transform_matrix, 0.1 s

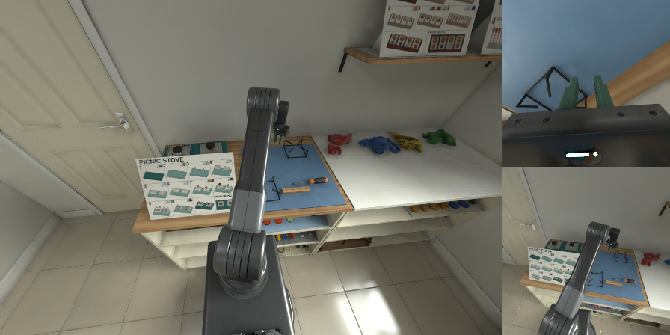R 729 -263 122, 6 -4 -100, 61 79 1, 24. Base. Head -6 46. Camera -87 -10 759, 69 -7 -72, -11 -99 0
matrix: -0.788 0.613 0.062 0.729 0.612 0.790 -0.035 -0.263 -0.071 0.010 -0.997 0.122; gripper: 0.024
base: 0.000 0.000 0.000
head: -0.108 0.802

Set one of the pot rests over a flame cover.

matrix: -0.744 0.667 0.030 0.723 0.667 0.745 -0.022 -0.316 -0.037 0.004 -0.999 0.118
